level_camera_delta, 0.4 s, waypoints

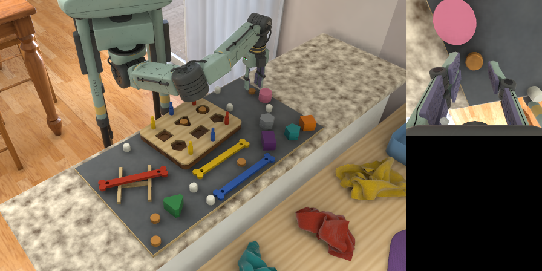R 191 897 1272, 0 100 0, -89 0 -46, 39. Base. Camera 954, 0 68 74, 100 0 0

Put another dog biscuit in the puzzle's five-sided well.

R500519499500500500500 B500500500
